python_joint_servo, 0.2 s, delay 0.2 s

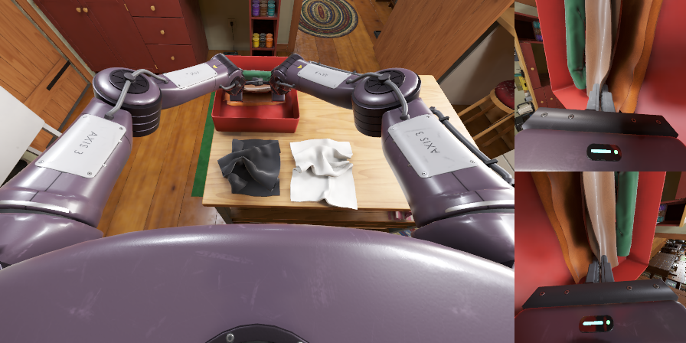R joints 83 3 -118 38 -33 -13 42, 789 -74 55, 70 0 -71, 71 0 70, 4. L joints 83 3 -117 38 -33 -14 41, 789 87 56, 71 0 -70, -70 0 -71, 4. Torso joints 709. Base. Head 0 63. Camera 111 11 601, 46 -1 -89, 0 -100 1
right.servo_j([1.449, 0.052, -2.054, 0.660, -0.572, -0.221, 0.730])
right.gripper.move(0.004)
left.servo_j([1.451, 0.052, -2.050, 0.669, -0.578, -0.244, 0.718])
left.gripper.move(0.004)
torso.move(0.709)
base.move(0.000, 0.000, 0.000)
head.move(-0.001, 1.100)

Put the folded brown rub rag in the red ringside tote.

right.servo_j([1.451, 0.044, -2.044, 0.643, -0.606, -0.194, 0.725])
left.servo_j([1.455, 0.040, -2.037, 0.644, -0.622, -0.205, 0.711])
head.move(0.000, 1.099)
